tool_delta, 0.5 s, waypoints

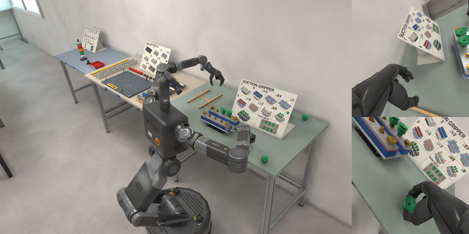R 320 1187 1380, 0 100 0, 48 0 88, 32, tips 15 22 124, 24 69 126, 6 69 125, -10 40 66, -21 39 59. L 208 1024 1945, 0 100 -1, -97 1 24, 47, tips 15 -16 124, 24 -77 125, 6 -77 125, -10 -41 66, -22 -40 59. Base. Camera 2066, -6 55 83, 99 11 0

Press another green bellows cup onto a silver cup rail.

R500500500500500500482t501509498i499495499m500495498r500500497l500500497 L500500500500500500501t501500500i500500500m500500500r500500500l500500500 B500500500
